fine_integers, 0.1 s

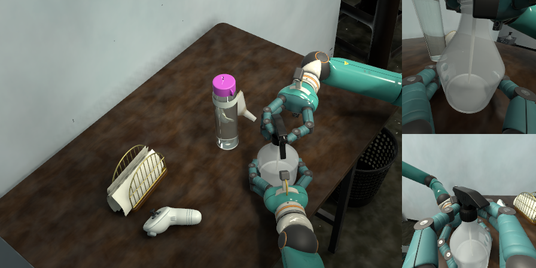R 391 -297 142, 49 87 0, 87 -49 -1, 25, tips 0 -25 145, 12 14 146, -12 22 146. L 392 -298 33, 4 -98 -21, -100 -4 1, 79, tips 0 50 145, 12 -46 146, -12 -46 146. Camera 512 430 963, 4 -67 -74, -100 3 -8
39115,-29686,14240,-15750,-9136,-15755,2523,0,-2467,14505,1151,1358,14625,-1152,2174,14590,39227,-29819,3293,14026,-13338,11250,7925,0,5008,14546,1152,-4609,14599,-1152,-4647,14622

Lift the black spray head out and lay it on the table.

39204,-29713,14211,-15113,-9725,-15119,919,0,-1042,14042,1151,251,14181,-1151,1203,14317,39226,-29832,3304,14049,-13321,11252,6429,0,1997,14249,1151,-1998,14151,-1151,-2055,14239
